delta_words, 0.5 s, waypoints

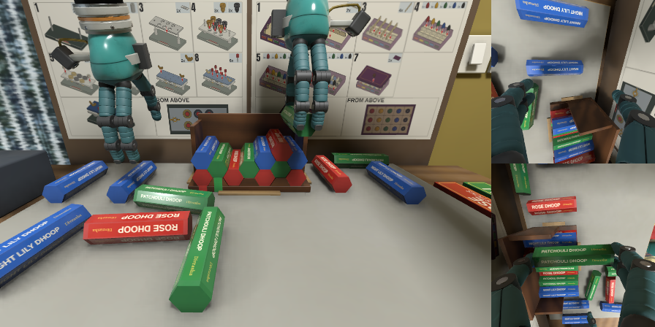R 82 43 346, 0 100 0, 0 0 -100, 110, tips 0 -64 146, 12 63 148, -12 63 147. L -177 79 369, 0 96 29, 1 -29 96, 119, tips 0 69 145, 12 -67 147, -12 -68 147. Base. Head 0 21. Camera 192, 0 35 94, 100 0 0

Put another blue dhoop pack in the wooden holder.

R left 3 down 12 away 20 tipaway 0 close 15t500509502i500493502m500493502 L left 108 down 23 near 10 tipnear 16 open 1i500499499m500500500 B500500500 E500499
